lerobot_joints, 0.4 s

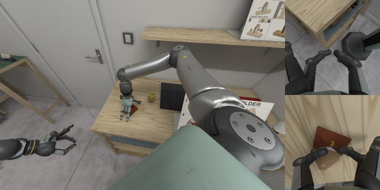R joints 94 37 -112 100 -70 0 23, 520 -208 23, 0 0 -100, -62 79 0, 22, tips 0 -21 129, 23 103 129, 0 19 131, -23 103 129. L joints 50 57 -57 100 -72 13 120, 482 182 48, -6 -63 -77, -99 11 -1, 5, tips 0 12 145, 23 -102 129, 0 -10 146, -23 -103 129. Torso joints 726. Base. Head -35 47. Camera 121 -45 632, 56 -39 -73, -57 -82 0
{"right_j1.pos": 94.4, "right_j2.pos": 37.5, "right_j3.pos": -112.4, "right_j4.pos": 99.7, "right_j5.pos": -70.1, "right_j6.pos": 0.2, "right_j7.pos": 23.4, "right_grip.pos": 18, "right_thumb_x.pos": 0.0, "right_thumb_y.pos": -20.7, "right_thumb_z.pos": 128.9, "right_index_x.pos": 23.0, "right_index_y.pos": 102.7, "right_index_z.pos": 129.2, "right_middle_x.pos": 0.0, "right_middle_y.pos": 19.2, "right_middle_z.pos": 130.6, "right_ring_x.pos": -23.0, "right_ring_y.pos": 102.6, "right_ring_z.pos": 129.1, "left_j1.pos": 50.3, "left_j2.pos": 56.6, "left_j3.pos": -56.6, "left_j4.pos": 100.0, "left_j5.pos": -72.1, "left_j6.pos": 13.5, "left_j7.pos": 120.0, "left_grip.pos": 4, "left_thumb_x.pos": 0.0, "left_thumb_y.pos": 12.0, "left_thumb_z.pos": 144.9, "left_index_x.pos": 23.0, "left_index_y.pos": -102.2, "left_index_z.pos": 129.3, "left_middle_x.pos": 0.0, "left_middle_y.pos": -10.4, "left_middle_z.pos": 146.4, "left_ring_x.pos": -23.0, "left_ring_y.pos": -102.6, "left_ring_z.pos": 128.8, "t1.pos": 725.8, "forward.pos": 0.0, "left.pos": 0.0, "turn_left.pos": 0.0, "pan.pos": -35.1, "tilt.pos": 47.0}

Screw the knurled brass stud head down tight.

{"right_j1.pos": 97.2, "right_j2.pos": 37.5, "right_j3.pos": -117.3, "right_j4.pos": 101.5, "right_j5.pos": -66.7, "right_j6.pos": 1.2, "right_j7.pos": -9.5, "right_grip.pos": 17, "right_thumb_x.pos": 0.0, "right_thumb_y.pos": -20.5, "right_thumb_z.pos": 129.0, "right_index_x.pos": 23.0, "right_index_y.pos": 102.6, "right_index_z.pos": 129.3, "right_middle_x.pos": 0.0, "right_middle_y.pos": 19.3, "right_middle_z.pos": 130.3, "right_ring_x.pos": -23.0, "right_ring_y.pos": 103.0, "right_ring_z.pos": 128.3, "left_j1.pos": 50.2, "left_j2.pos": 56.5, "left_j3.pos": -56.7, "left_j4.pos": 99.9, "left_j5.pos": -72.0, "left_j6.pos": 13.4, "left_j7.pos": 119.8, "left_grip.pos": 4, "left_thumb_x.pos": 0.0, "left_thumb_y.pos": 11.8, "left_thumb_z.pos": 144.6, "left_index_x.pos": 23.0, "left_index_y.pos": -103.0, "left_index_z.pos": 129.6, "left_middle_x.pos": 0.0, "left_middle_y.pos": -10.2, "left_middle_z.pos": 146.6, "left_ring_x.pos": -23.0, "left_ring_y.pos": -102.6, "left_ring_z.pos": 128.7, "t1.pos": 727.3, "forward.pos": -0.1, "left.pos": -0.1, "turn_left.pos": 0.0, "pan.pos": -35.0, "tilt.pos": 47.0}
